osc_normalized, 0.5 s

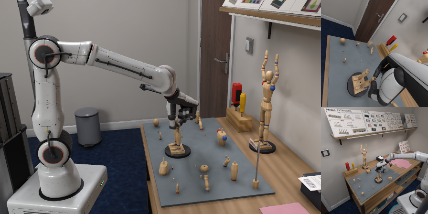R 497 280 144, 2 0 -100, 46 89 1, 4, tips 25 48 154, 26 82 156, 9 64 89, -14 60 80, -31 59 72. Camera 626 -925 697, -16 92 -35, 99 16 -3

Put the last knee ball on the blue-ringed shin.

[-0.002, -0.001, -0.032, 0.000, 0.000, 0.000, 1.00, 0.000, 0.000, 0.000, 0.000, 0.000, 0.000, 0.000, 0.000, 0.000, 0.000, 0.000, 0.000, 0.000, 0.000, 0.000]
